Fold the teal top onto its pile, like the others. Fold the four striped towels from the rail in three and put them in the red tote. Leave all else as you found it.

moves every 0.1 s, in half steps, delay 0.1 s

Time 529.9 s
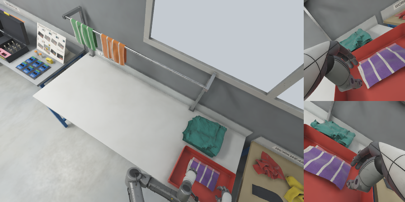C557 R655823266503596529549473583039t514523635i525578636m507578636r488579632e692822169 L610823293524596516451526417040t514477634i525421635m507421635r488421632e501800287

R515456510526500485500t500499500i500501500m500501500r500501500e511492491 L512456509526500485500t500501500i500499500m500499500r500499500
R516454511528500485500t499497499i500503500m500503500r500503500e510496485 L513452511529500483500t499503500i500497500m500497500r500497500
R516450511532500483500t500499500i500501500m500501500r500501500e509498483 L514450512531500482500t500501500i500499500m500499500r500499500
R516448511534500482500t499496500i500504500m500504500r500504500e509498483 L514448515533500480500t499504500i500497500m500497500r500497500
R519448512534498482500t500499500i500501500m500501500r500501500 L515448514533500480500t500501500i500499500m499500500r500499500
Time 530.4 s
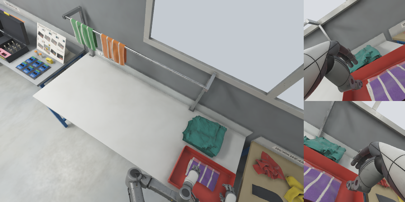C557 R660811270515585551543448574044t514521634i525581635m507581635r489582632e695820167 L614811297537585538456552426046t514480634i525418635m507418635r488417632e502801286

R519448512534498482500t499496500i500504500m500504500r500504500 L515450514533500480500t499504500i500497500m500497500r500497500
R519450512534500482500t500499500i500501500m500501500r500501500 L515450514533502480500t500501500i500499500m500499500r500499500e503502501
R517452513532500483500t499496500i500504500m500504500r500504500 L514452515533502480500t499504500i500497500m500496500r500497500e498500501
R517456513530500484500t500499500i500501500m500501500r500501500 L514454515531500482500t500501500i500499500m500499500r500499500e504502500
R516460511528500485500t499496500i500504500m500504500r500504500 L513460513526500485500t499503500i500496500m500496500r500496500e507502500
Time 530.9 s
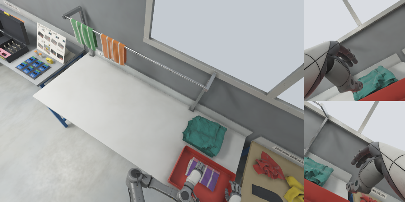C557 R665797274527563572532423555051t513517634i525585635m507585635r489585632e697820163 L619797302550563559467577446052t513483634i525415635m507415635r488415632e503802286

R514464508525498487500t500499500i500501500m500501500r500501500 L511464510522500487500t500501500i500499500m500499500r500499500e505502501
R511470507520498490500t499496500i500503500m500503500r500503500 L510470508519500489500t499504499i500496500m500497500r500496500e505500501
R508476505514500492500i500502500m500502500r500502500 L506476506515500491500m500498500
R504486502509500495500 L504486502t500502500
hold
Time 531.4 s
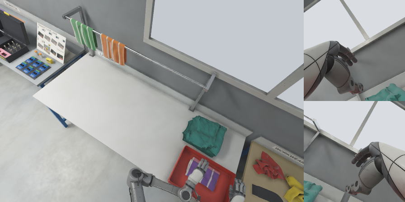C557 R669788277533545583523411539060t512513634i525589635m507589635r489589632e697820161 L622788306556545570477589462060t512487634i525411635m507411635r488410632e505803286

hold
hold
B500501500
B501503500
B501507500
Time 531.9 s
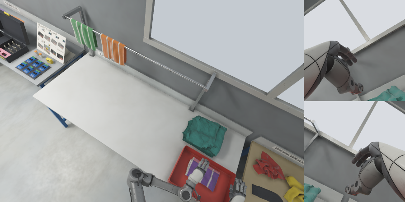C557 R669787278533544584522410538061t512512634i525589635m507589635r489590632e697820161 L622787306557543570477590463061t512488634i525410635m507411635r488410632e505803286

B502512500
B503516500
B504520500
B504524500
B505528500
